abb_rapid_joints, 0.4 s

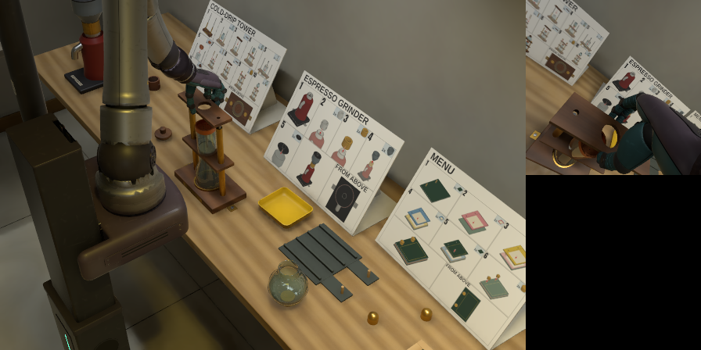R joints -50 28 -2 117 -73 28 113, 420 289 295, 1 0 -100, 100 0 1, 53, tips 15 10 124, 24 78 126, 6 78 125, -10 43 56, -22 41 51. Torso joints 824. Base. Camera -359 -1049 1377, 44 61 -65, 81 -59 0
MoveAbsJ [-49.9,28.1,-1.9,116.7,-73.1,27.6,113.4], vmax, fine, tool0;
g_MoveTo 52.6;
Set_thumb [15.2,10.1,124.3];
Set_index [23.6,77.7,125.5];
Set_middle [5.8,77.8,125.1];
Set_ring [-10.0,42.8,55.7];
Set_little [-21.7,41.4,50.6];
Set_torso [824.1];
Set_base [0.0,0.0,0.0];

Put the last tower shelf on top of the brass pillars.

MoveAbsJ [-51.3,30.7,-3.7,116.9,-77.5,26.0,118.8], vmax, fine, tool0;
g_MoveTo 38.0;
Set_thumb [16.6,32.1,121.3];
Set_index [22.7,66.9,123.4];
Set_middle [6.1,67.2,122.2];
Set_ring [-10.2,42.2,56.1];
Set_little [-21.4,41.4,50.7];
Set_base [0.1,0.1,0.0];
